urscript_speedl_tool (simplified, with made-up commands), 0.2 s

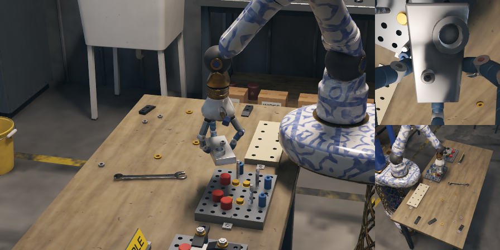R 65 814 1541, 0 100 1, -95 0 31, 62, tips 0 -39 143, 34 19 143, -33 20 145. Base. Camera 944, -1 44 90, 100 2 0

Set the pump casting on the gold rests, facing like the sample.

speedl(in_tool([0.103, -0.163, 0.009, -0.01, 0.00, 1.02]), a=5)
rq_move(171)
set_thumb([0.000, 0.000, 0.000])
set_index([0.000, 0.000, 0.000])
set_middle([0.000, 0.000, 0.000])
set_base([0.000, 0.000, 0.00])
